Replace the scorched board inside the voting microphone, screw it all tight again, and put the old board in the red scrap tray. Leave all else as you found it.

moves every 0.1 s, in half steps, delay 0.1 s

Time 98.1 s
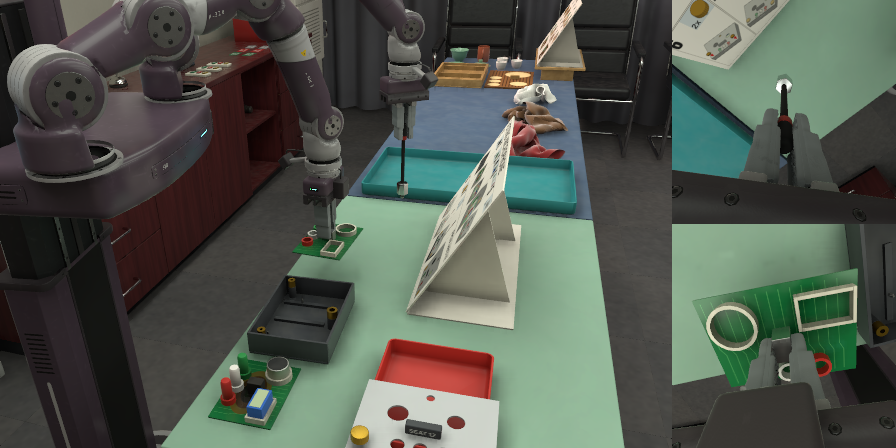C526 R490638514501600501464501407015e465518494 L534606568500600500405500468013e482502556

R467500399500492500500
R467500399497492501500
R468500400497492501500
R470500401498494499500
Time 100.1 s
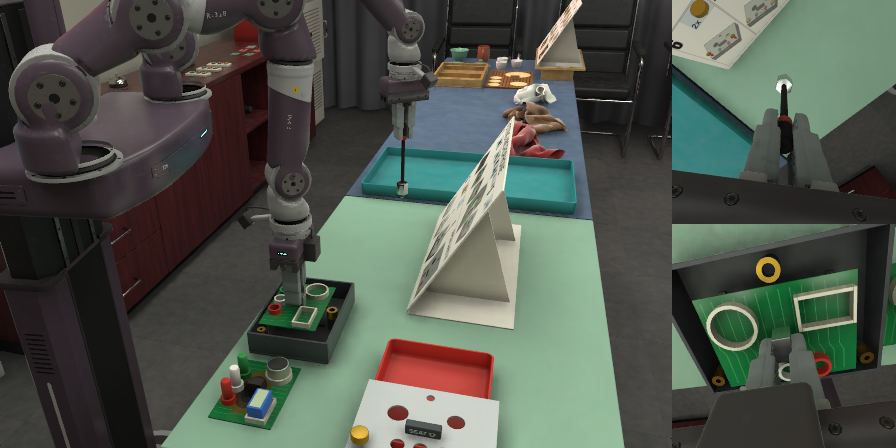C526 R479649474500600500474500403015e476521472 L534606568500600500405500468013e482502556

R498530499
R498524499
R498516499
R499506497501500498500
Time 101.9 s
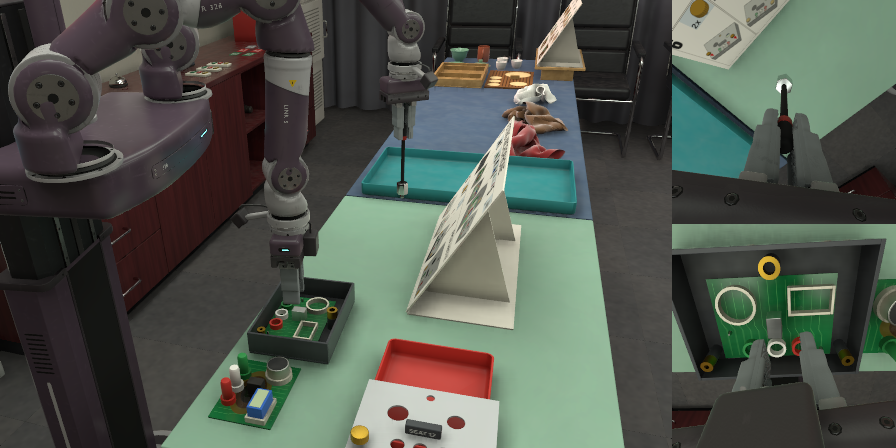C526 R478641469501600500503500400030e474514467 L534606568500600500405500468013e482502556

R489492434500402500500
R487498434499398502500
R487502434499398502500
R488506432500402500500e517510433 Le500504500
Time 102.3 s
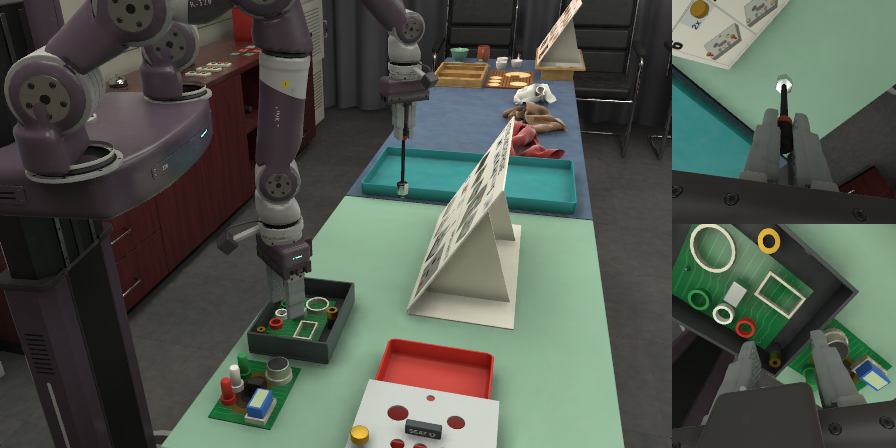C526 R476641455500600500570500428048e476513454 L534606568500600500405500468013e482502556

R486520429500414500500e512508462 Le504498500
R486534429500432500500
R489538443501460498500
R492532462499482497500
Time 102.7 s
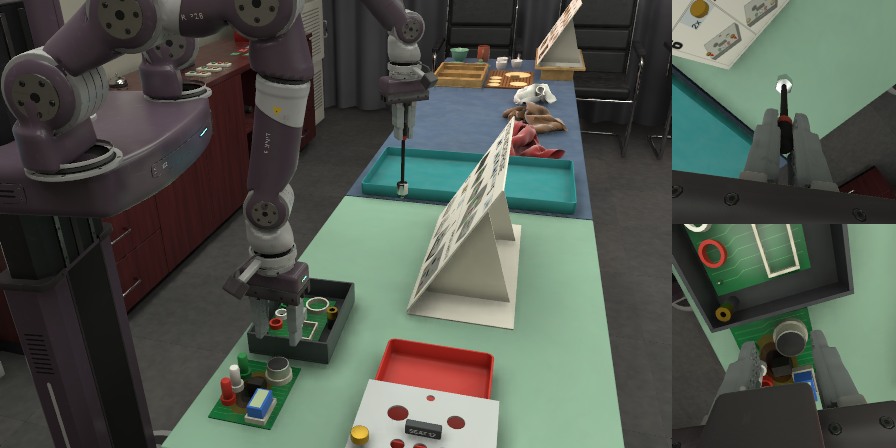C526 R474647441500600501595500470048e478519439 L534606568500600500405500468013e482502556

R494520482
R496506494
hold
hold
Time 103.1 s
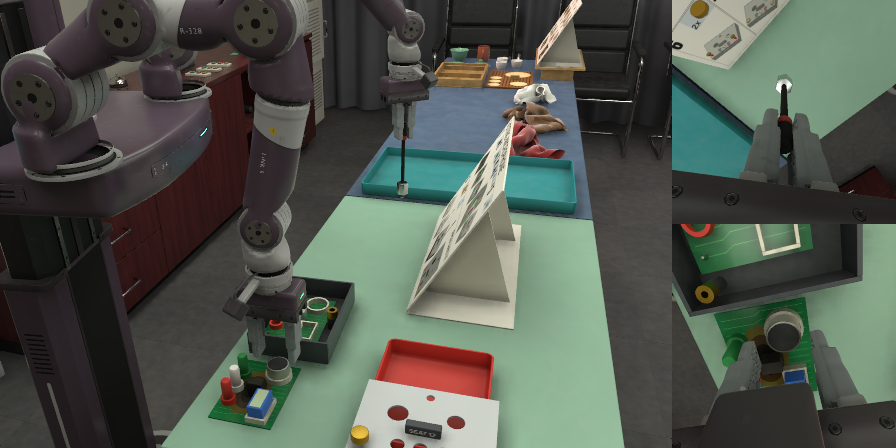C526 R473649438501600500596499472048e478522437 L534606568500600500405500468013e482502556

R498516499
R500532500
R497538501
R497534501
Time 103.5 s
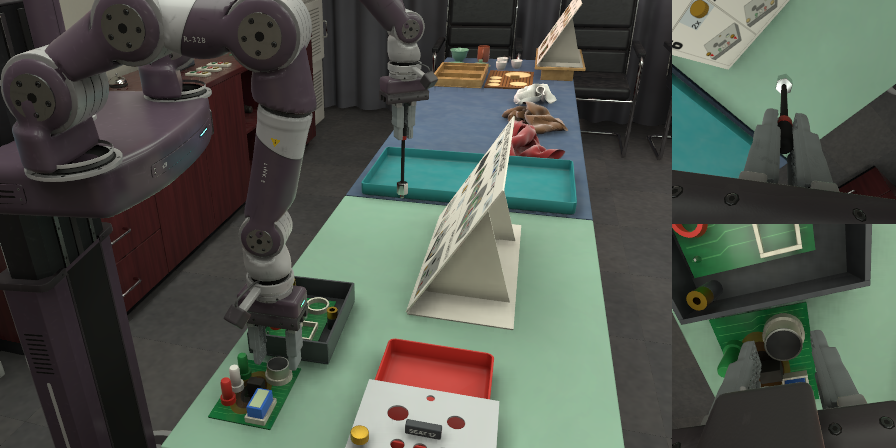C526 R473655438500600500596500472048e479528437 L534606568500600500405500468013e482502556

R497520501
R500506500
hold
R498498499
R498498499500500500460
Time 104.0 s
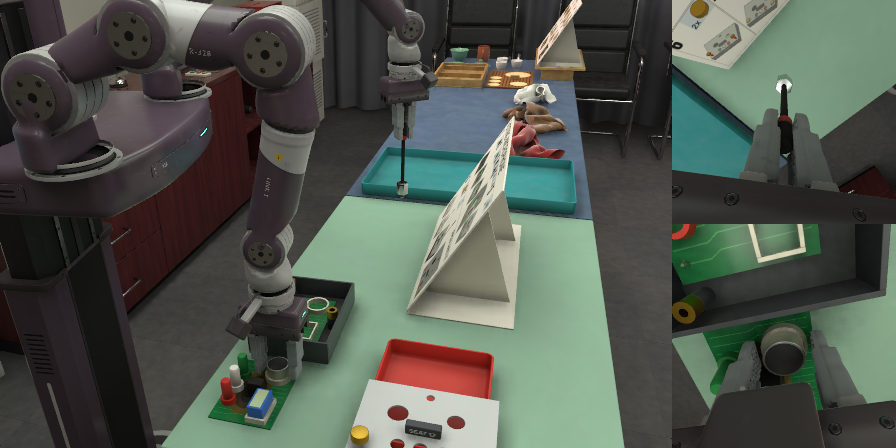C526 R474658439501600500596499472048e480531437 L534606568500600500405500468013e482502556

R498498499500500500460
R498498499501500498465
hold
R498496499500500500500
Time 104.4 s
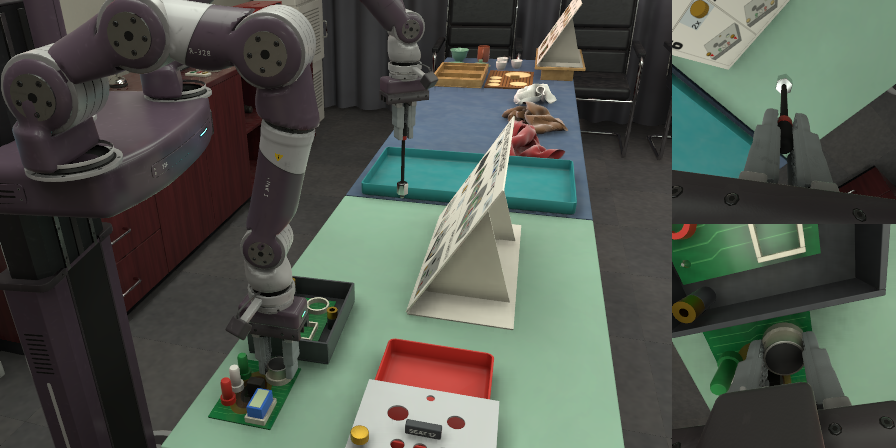C526 R474658439501600500596499472034e480531437 L534606568500600500405500468013e482502556

R498480499
R498458499
R499436502
R501424507
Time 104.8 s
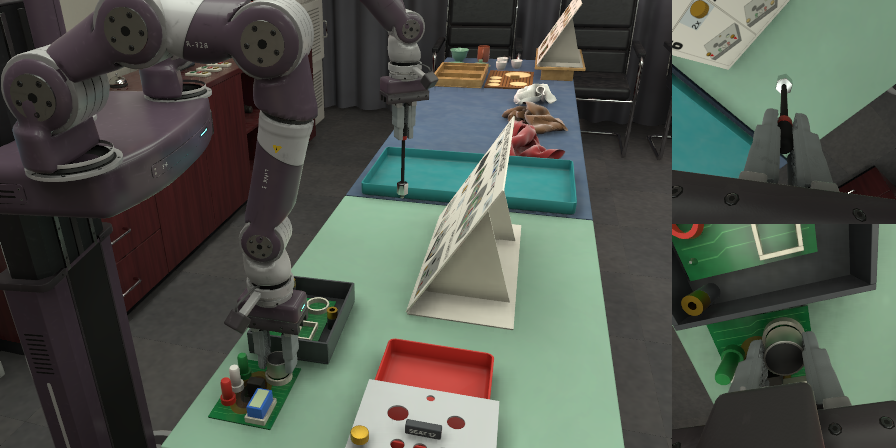C526 R474652439501600500596499472034e478522437 L534606568500600500405500468013e482502556

R508440527
R515464552
R523484575
R529494590502498501500
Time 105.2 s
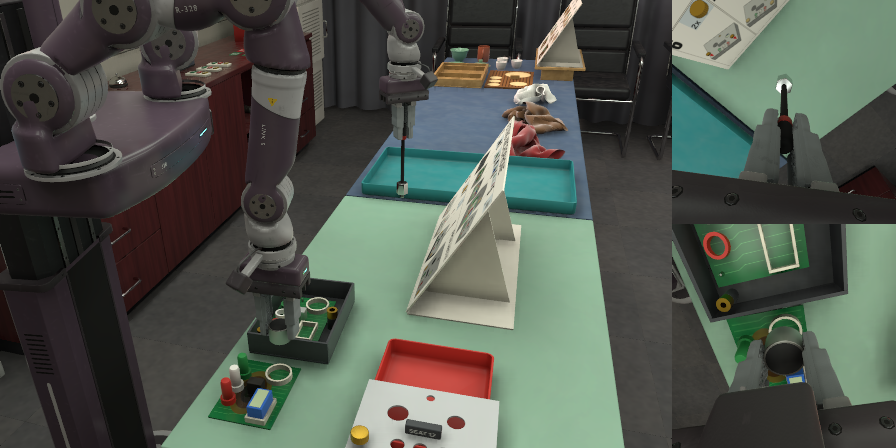C526 R476641447501600499596499472034e476513449 L534606567500600500405500468013e482502556

R531500596
R531500596
R529498595501498498500
R527502590
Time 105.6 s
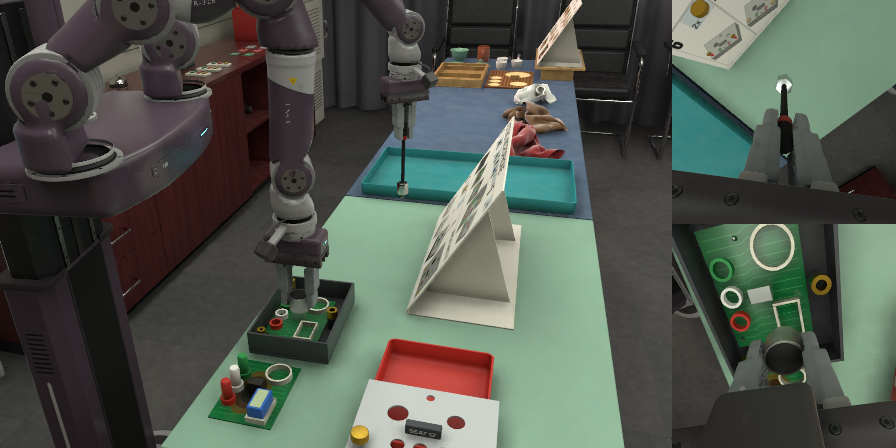C526 R483640468500600500596500473034e474514467 L534606568500600500405500468013e482502556

R520520567500498500500
R514534545
R508542523
R501540507
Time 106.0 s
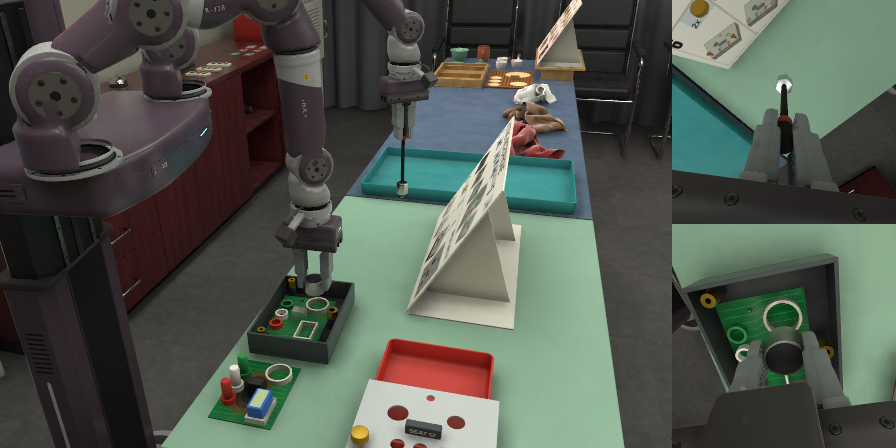C526 R488646481500600500597500474034e475521476 L534606568500600500405500468013e482502556

R498524499
hold
R498498499
hold
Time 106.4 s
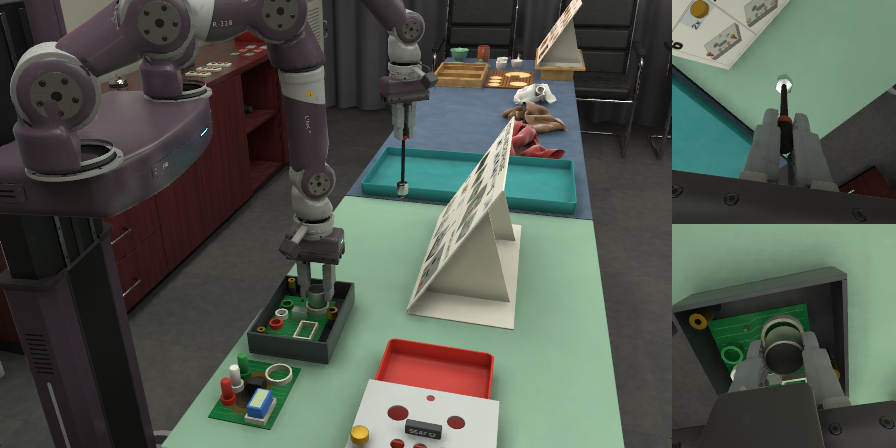C526 R488650482500600500597500474034e476524476 L534606568500600500405500468013e482502556

R498500499
R497504501501500498500
R497508501
R497510501
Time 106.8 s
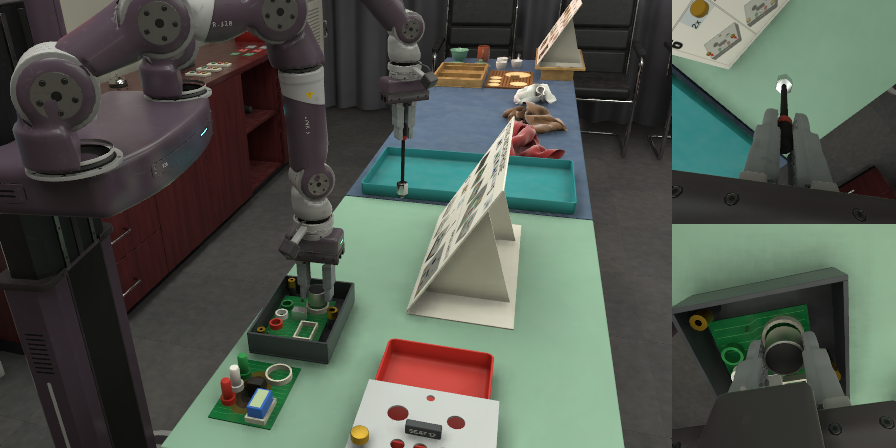C526 R488651482501600500597499474034e476525477 L534606568500600500405500468013e482502556

R498512499
R498514499
R498514499
hold
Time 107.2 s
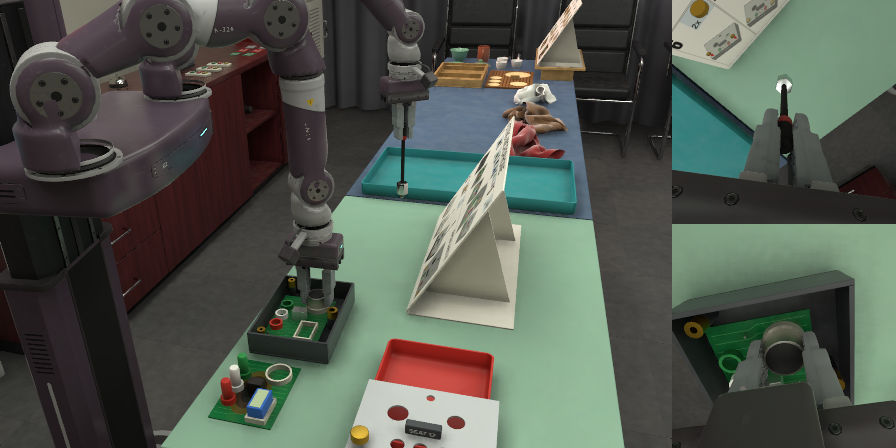C526 R488654482501600500597499474034e476528477 L534606568500600500405500468013e482502556

hold
R498502499501500498510
hold
R498502499
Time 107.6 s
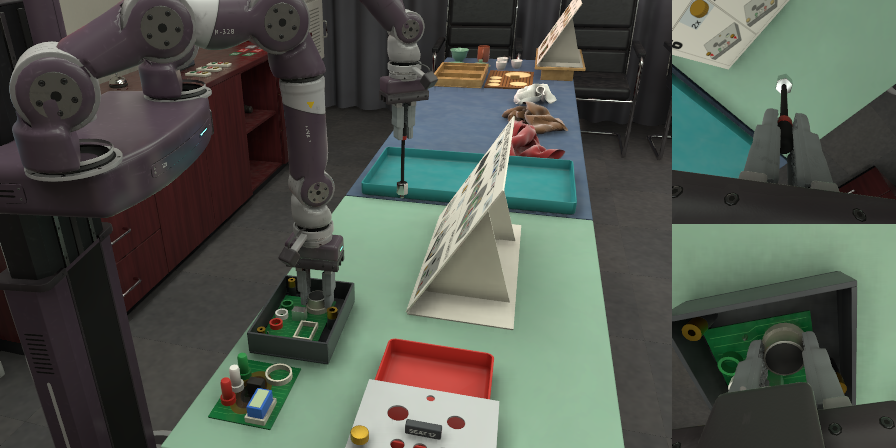C526 R488655482501600501597499474044e476528477 L534606568500600500405500468013e482502556

R498500499500500500500
R496494498
R496474498
R498452495
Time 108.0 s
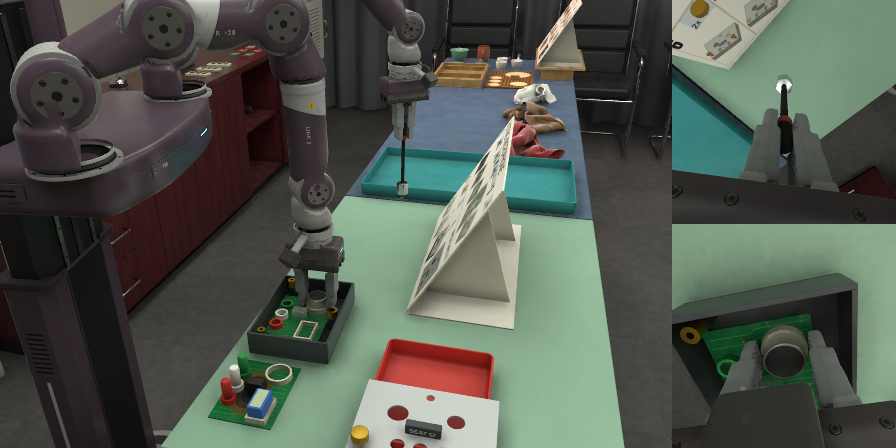C526 R488654482501600500597499474044e476526477 L534606568500600500405500468013e482502556

R493438482
R486436461
R477456432
R470482407499502502492
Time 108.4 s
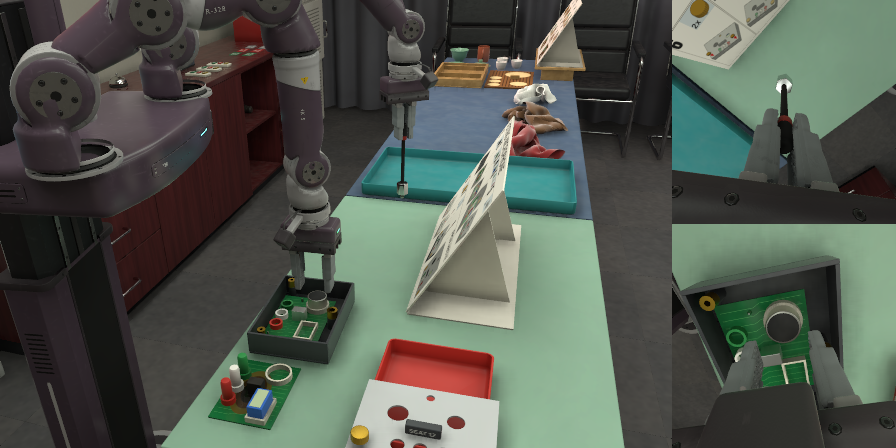C526 R486641477502600501597498474044e474514470 L534606568500600500405500468013e482502556

R467496397e519492419 Le502504501
R465498394
R465500394
R465500394500502500500
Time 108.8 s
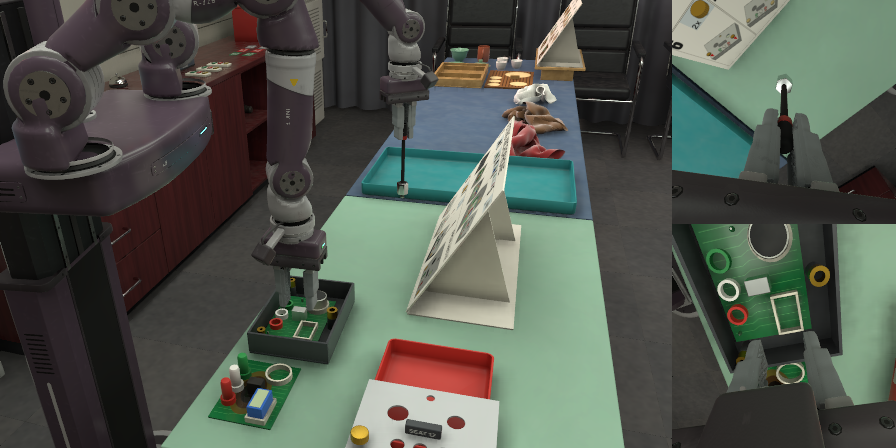C526 R480640455501600501596499473036e477513451 L534606568500600500405500468013e482502556

R465500394
R464504396
R468516402
R472530412
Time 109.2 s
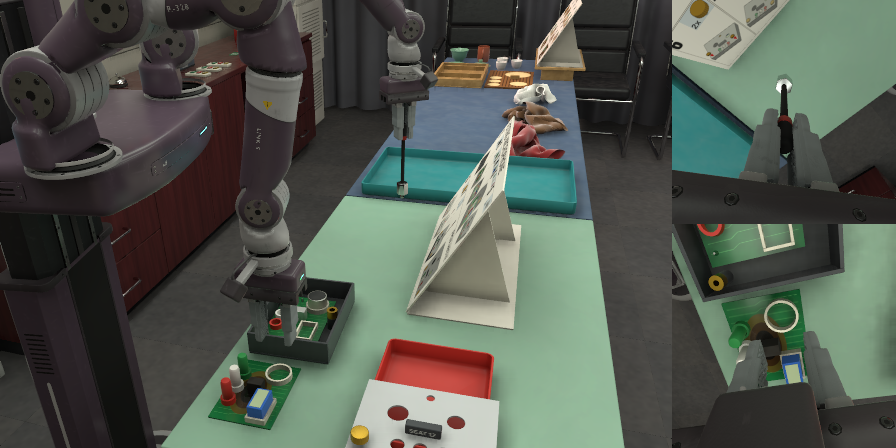C526 R472641432501600501596499473036e474515427 L534606568500600500405500468013e482502556

R478538434
R484536456
R490522478
hold
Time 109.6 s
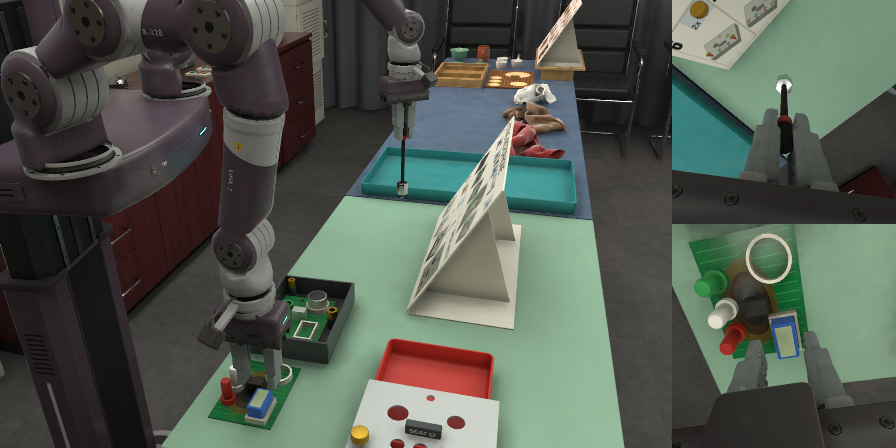C526 R468649419501600501596500473036e471522416 L534606567500600500405500468013e482502556

hold
hold
R501516498498502499500 Le496508498
R501532498
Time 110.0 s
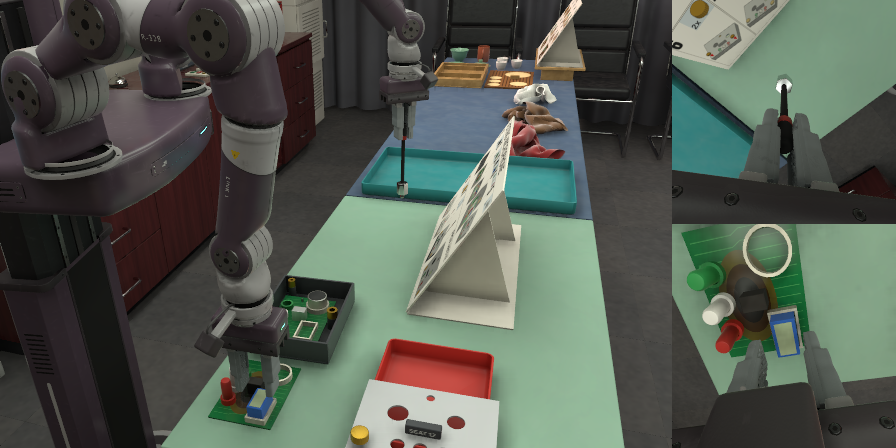C526 R468650419501600500596499472036e472524417 L534606568500600500405500468013e482502556

R499536497
R501532498
R498522499
hold
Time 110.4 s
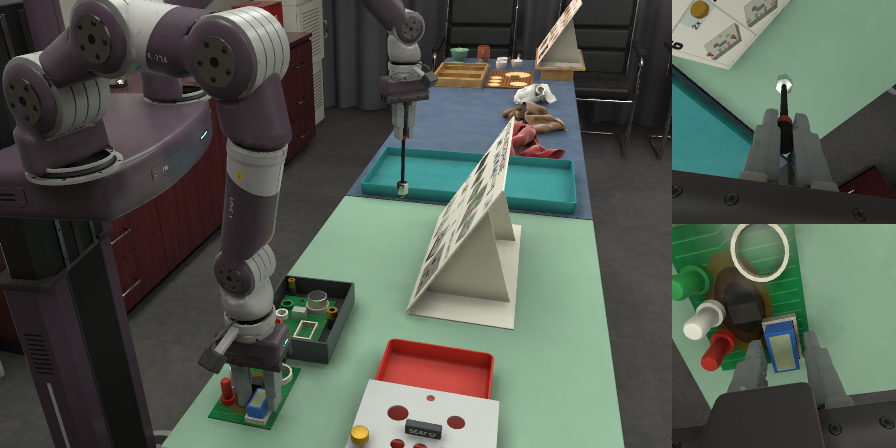C526 R469657419501600500596499472036e473531416 L534606567500600500405500468013e482502556

R497498501
hold
hold
R498498499500500500464
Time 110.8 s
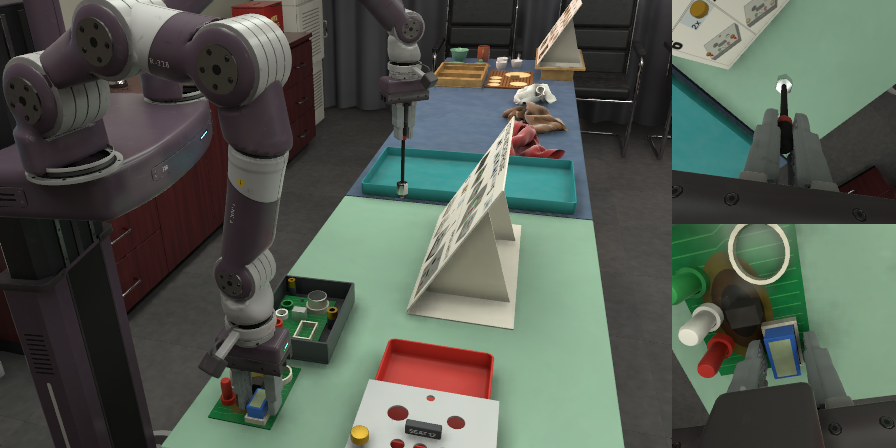C526 R469658419501600500596499472036e473531416 L534606568500600500405500468013e482502556

hold
hold
hold
R497496501
R497480501
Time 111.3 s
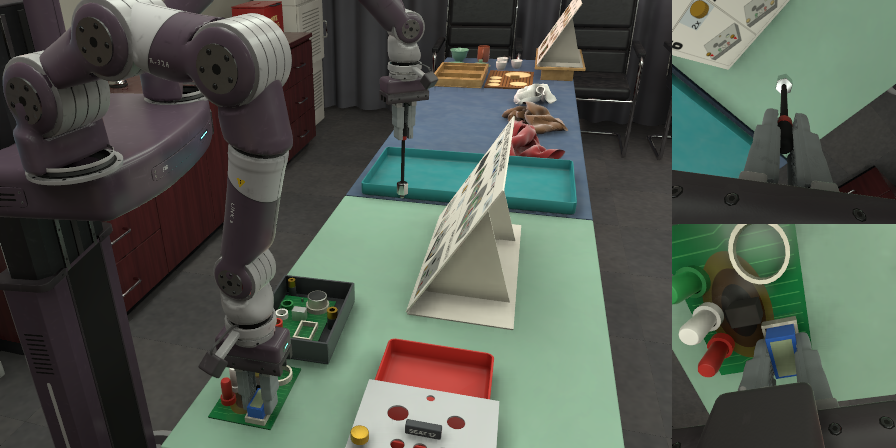C526 R469657419501600499596499472023e473530416 L534606567500600500405500468013e482503556

R498460499
R499436502
R501424509
R507440529
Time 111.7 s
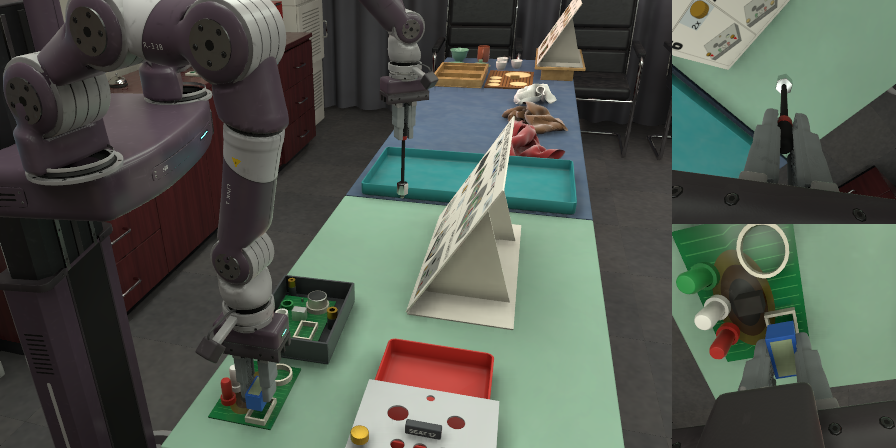C526 R469647419501600499596498472023e470518418 L534606567500600500405500468013e482502556

R517466553
R525486576502498501500
R529496590
R532500598
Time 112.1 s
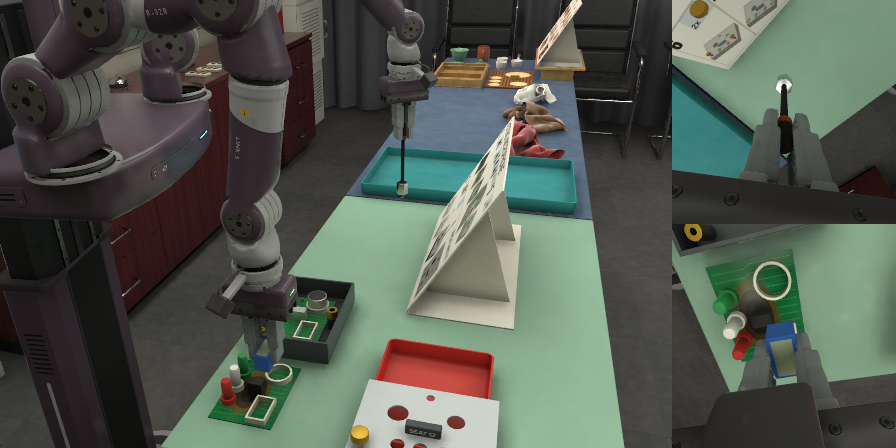C526 R473641432501600499596499472023e474513434 L534606567500600500405500468013e482503556

R532500600501498498500
R530498598
R529502590503498499500
R523518568
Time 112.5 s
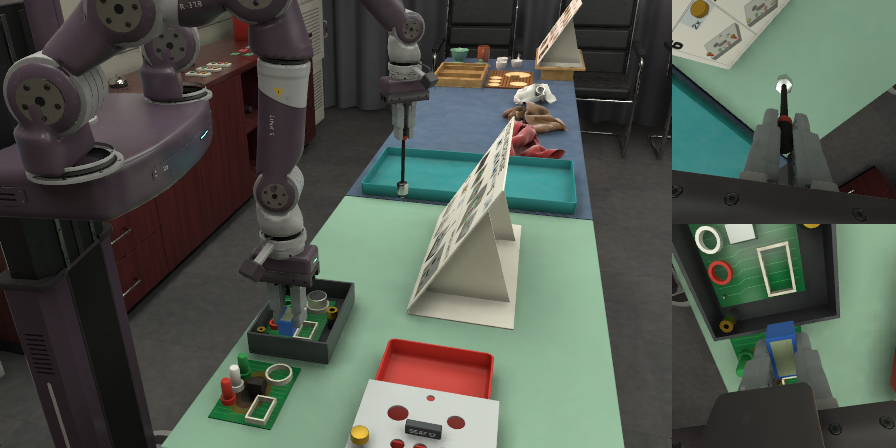C526 R480641454501600499596499473023e475514455 L534606568500600500405500468013e482502556

R515534546
R506544522
R502542505
R498524499
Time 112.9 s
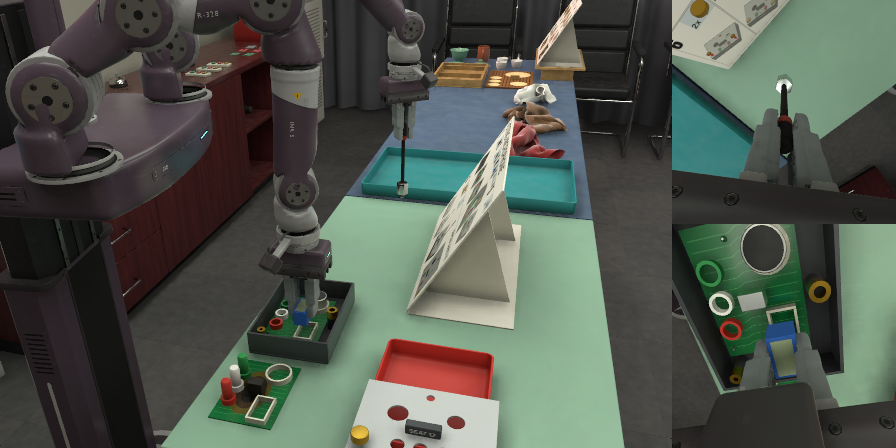C526 R483648462501600500596499474023e478522461 L534606568500600500405500468013e482502556

hold
R498500499
R498500499
hold
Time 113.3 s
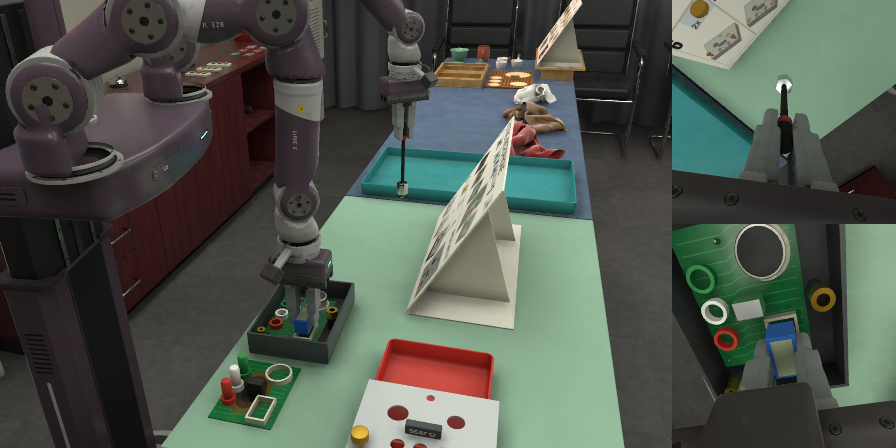C526 R483650462501600500596499474023e478523461 L534606568500600500405500468013e482502556

R498502499500498500500
R499504497
R499508497
R498512499
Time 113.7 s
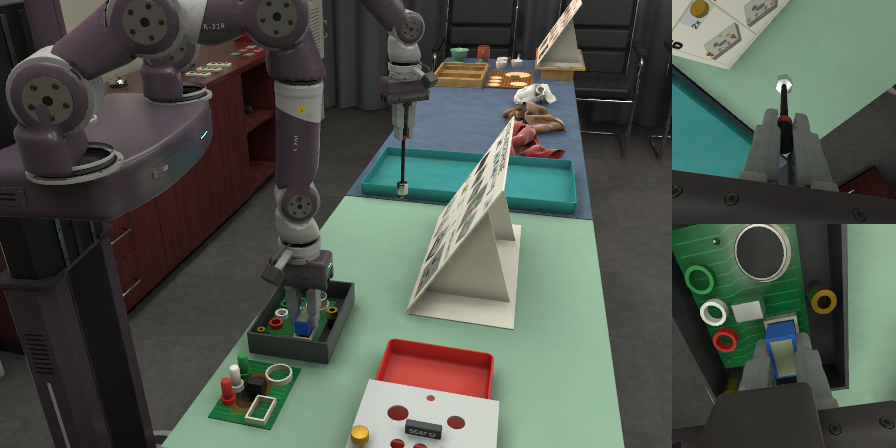C526 R483651462501600500597499475023e478524461 L534606568500600500405500468013e482502556

R498514499
R498512499
R498508499
hold
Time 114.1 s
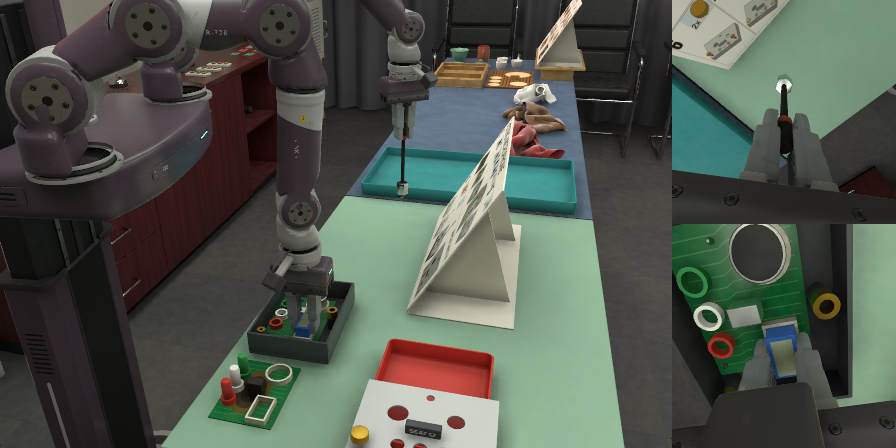C526 R483654462501600500597499475023e479527461 L534606568500600500405500468013e482502556

hold
hold
R498502499500500500510
hold
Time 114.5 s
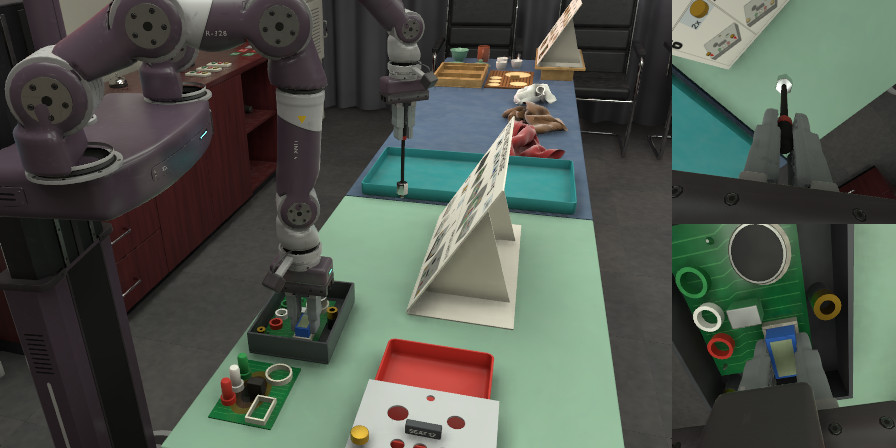C526 R483654462501600500597499475023e479527461 L534606568500600500405500468013e482503556

hold
hold
R499488497
R499470497
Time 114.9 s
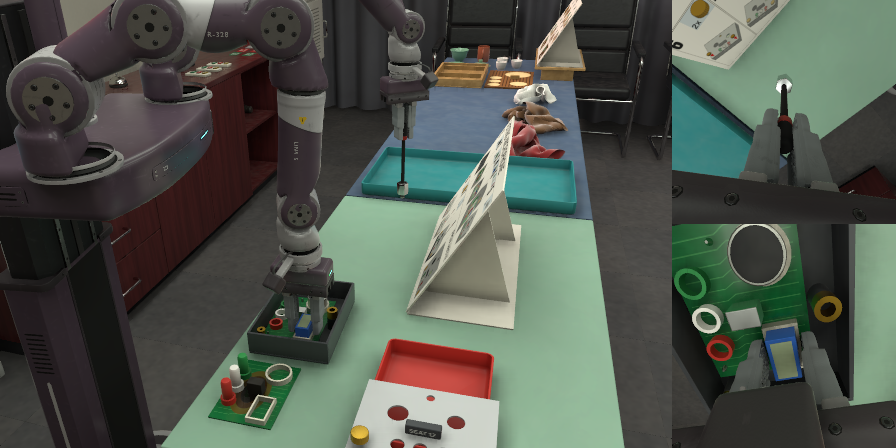C526 R483654462501600500597499475033e479526461 L534606568500600500405500468013e482502556

R493452495
R485438489
R470444474
R451466456500502500500
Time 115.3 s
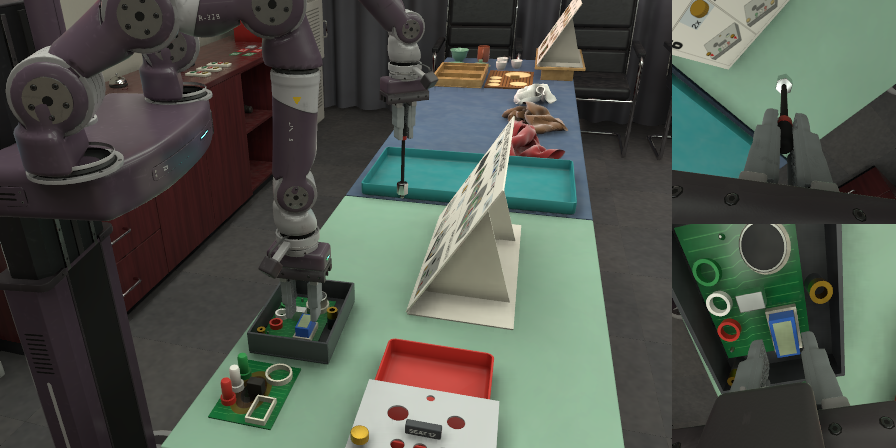C526 R482643461502600500597498475033e475515458 L534606568500600500405500468013e482502556

R439486444500504500495
R433498437
R433512437499502502500
R438528446
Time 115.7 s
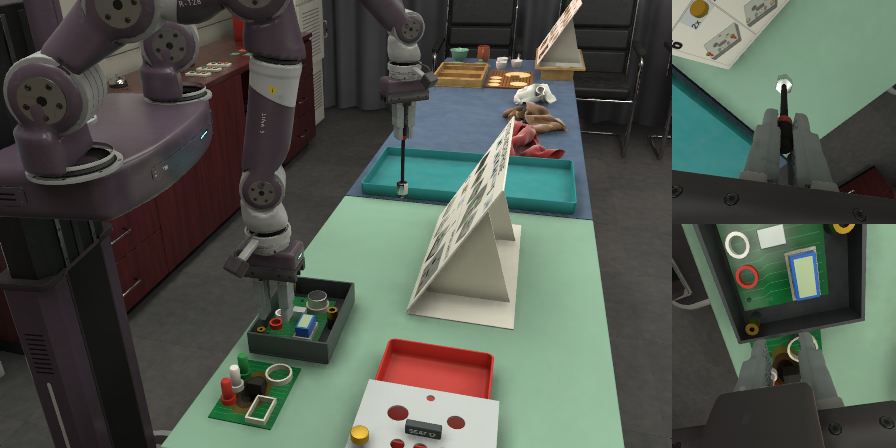C526 R469641449502600500596498473028e475515446 L534606568500600500405500468013e482503556

R449534457
R465532470
R479524483
R491510492
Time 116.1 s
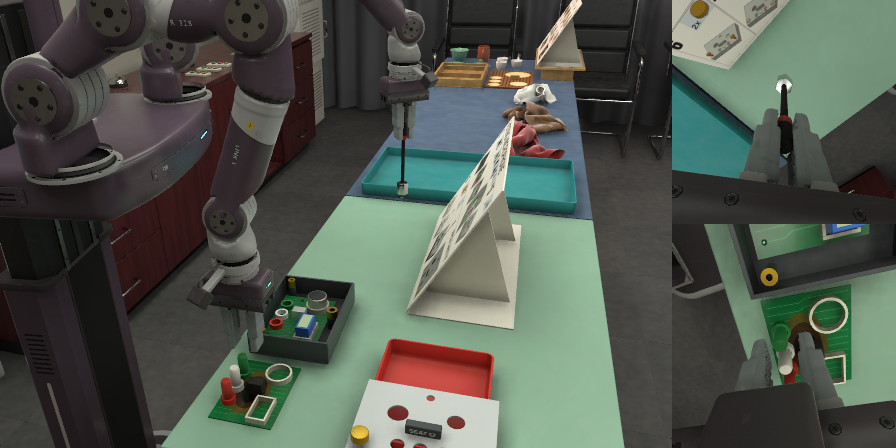C526 R460648440501600500596499472028e476523437 L534606568500600500405500468013e482503556

hold
hold
hold
R498512499
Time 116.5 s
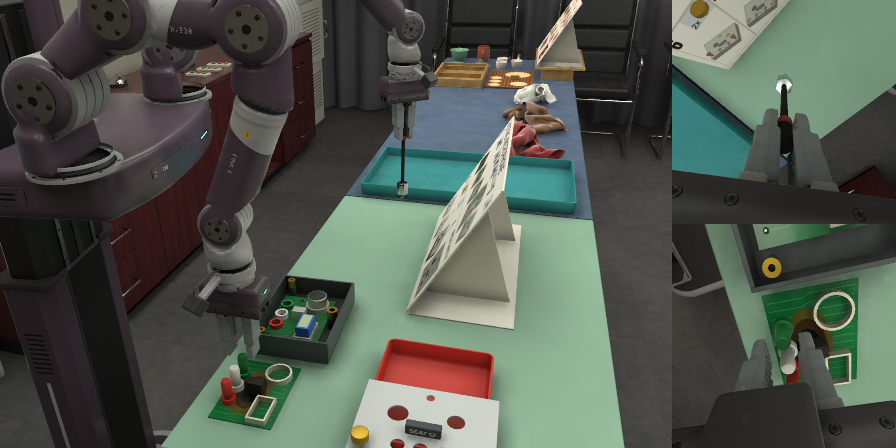C526 R460649440501600499596499472028e476524437 L534606568500600500405500468013e482503556

R496524498
R496526500
R497522501
R500514500501502498500
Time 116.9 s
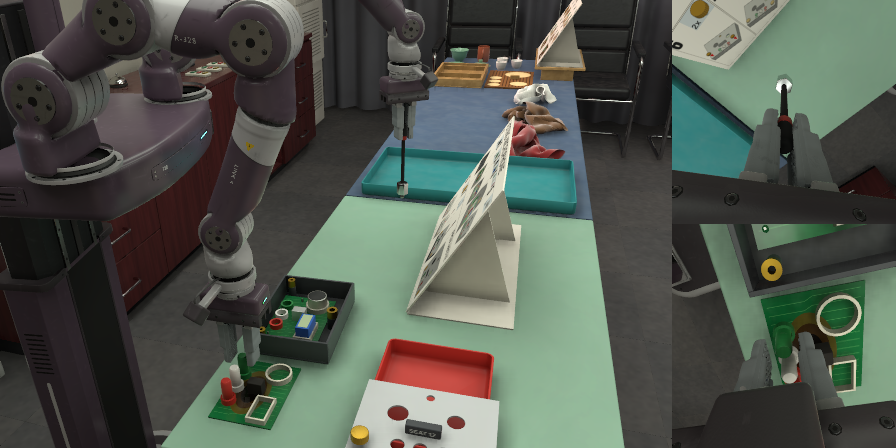C526 R459654440501600499596499472028e477530437 L534606568500600500405500468013e482503556

R498504499
hold
hold
R498498499500500500472
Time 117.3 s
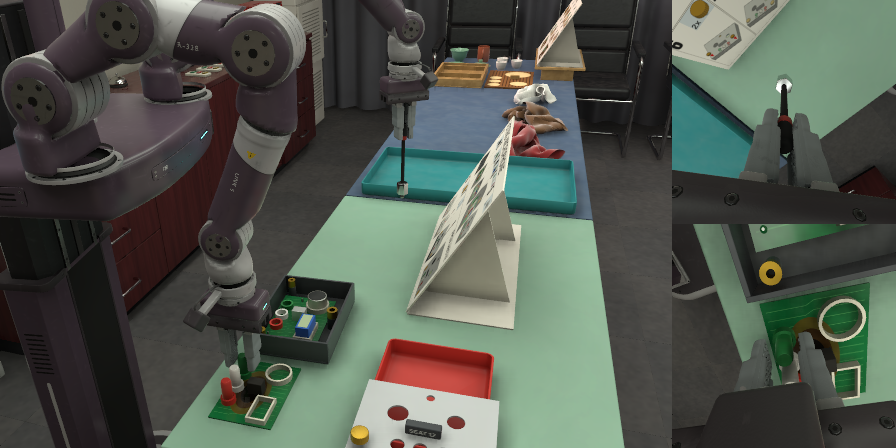C526 R459655440501600500596499472028e477530436 L534606568500600500405500468013e482503556

hold
hold
hold
R498496499
R498480499e504482500 Le502504501
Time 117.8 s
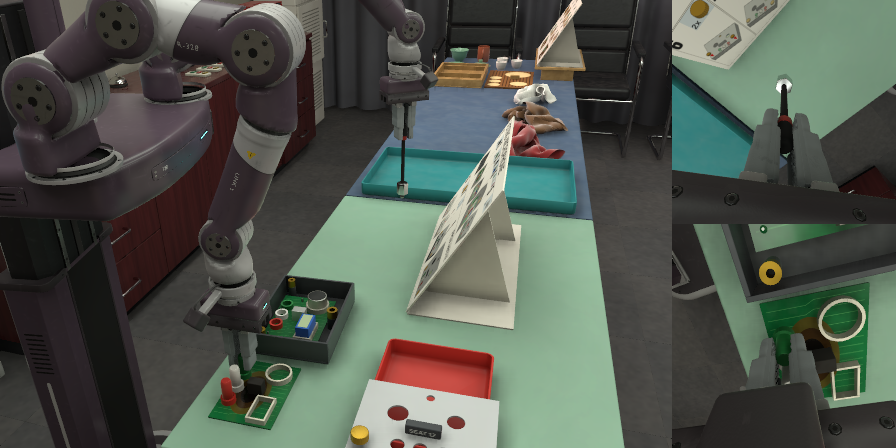C526 R459655440501600500596499472014e477530436 L534606568500600500405500468013e482503556

R498460499
R499438502
R501426509
R505440528
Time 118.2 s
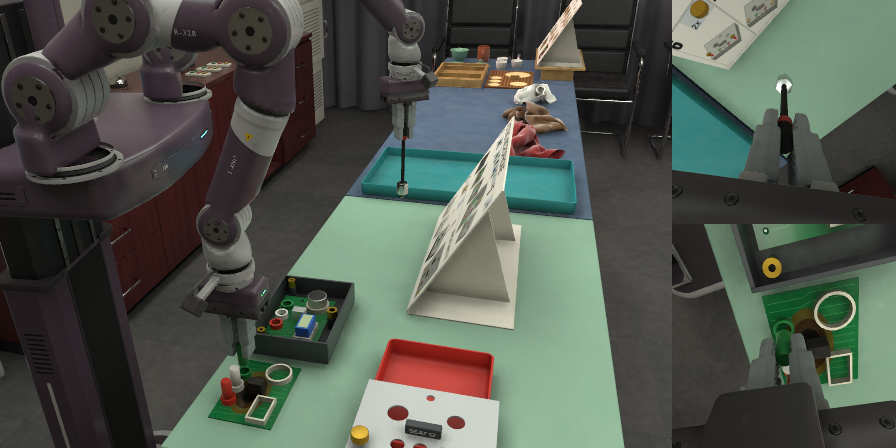C526 R460645440501600500596499471014e475517438 L534606567500600500405500468013e482503556

R513464551500498500500
R524484573
R531494591502498501500
R530500598502498501500
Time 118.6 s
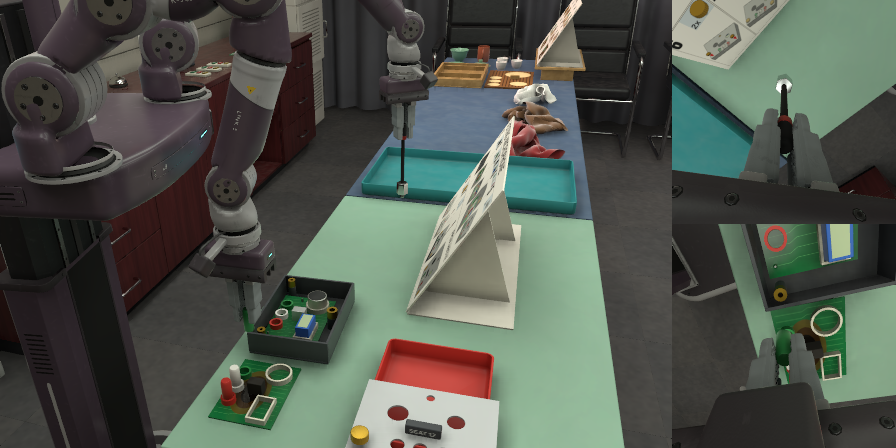C526 R464638453501600499596498472014e473511457 L534606568500600500405500468013e482503556

R530500598
R531500596503498499500
R531502591
R523516568
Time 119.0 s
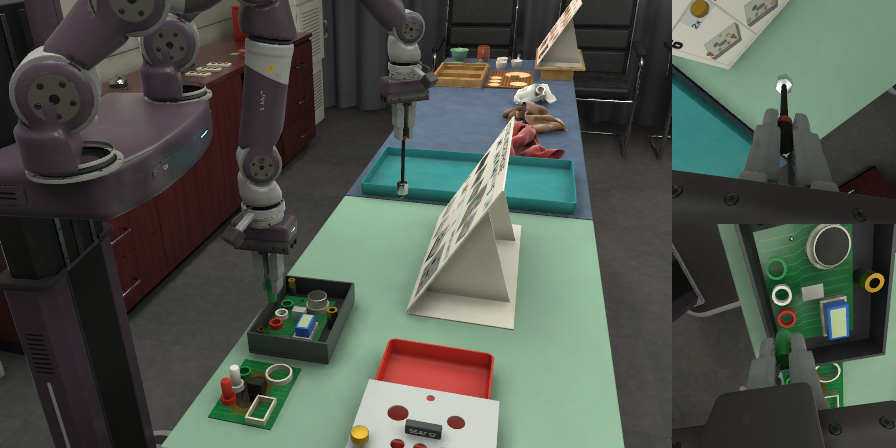C526 R471638474501600499596498473014e469511476 L534606568500600500405500468013e482503556

R515532546
R509542521503498499500
R502540505
R498524499
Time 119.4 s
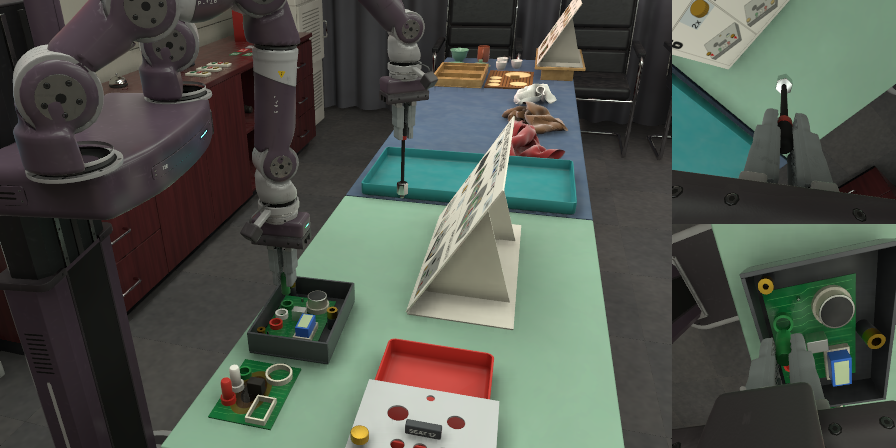C526 R474645483501600500597499474014e470519481 L534606568500600500405500468013e482503556

R496508498
R498500499
hold
hold
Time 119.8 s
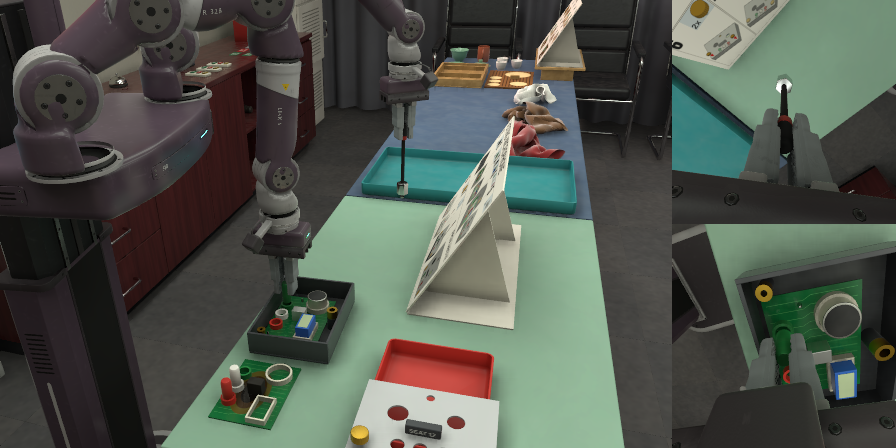C526 R474648483501600501597499474014e471520481 L534606568500600500405500468013e482503556

R498500499
R496502498
R496508498
R498512499
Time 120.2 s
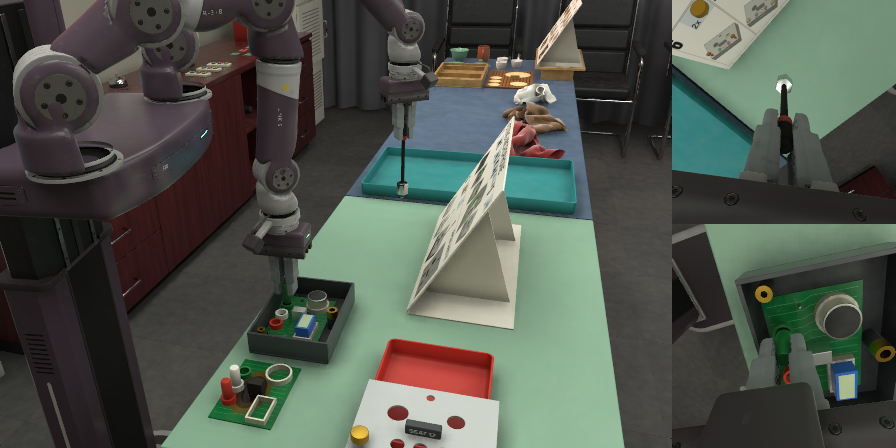C526 R473649483501600500597499474014e471521481 L534606568500600500405500468013e482503556

R498514499
R498512499
R498506499
hold
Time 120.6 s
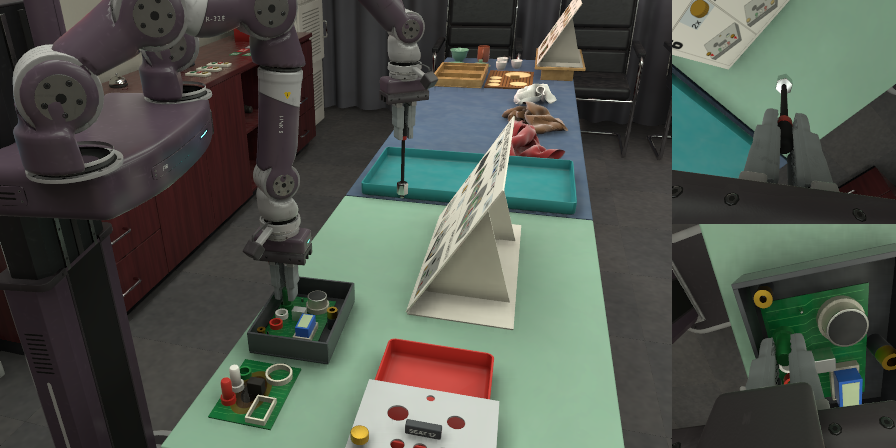C526 R474651483501600500597499474014e471524481 L534606568500600500405500468013e482503556

hold
R498500499500500500510
R498500499500500500507
hold
hold
